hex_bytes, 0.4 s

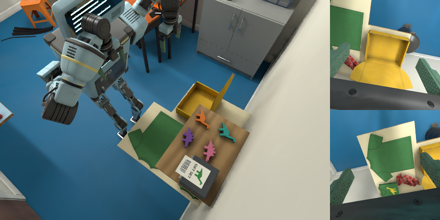R -243 624 536, 0 100 0, 59 0 80, 110. L 6 659 716, 0 100 0, 60 0 80, 110. Base. Camera 1936, -3 89 46, 100 3 0

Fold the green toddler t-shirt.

80B7DC83480180188D105800800800800800800000800800800
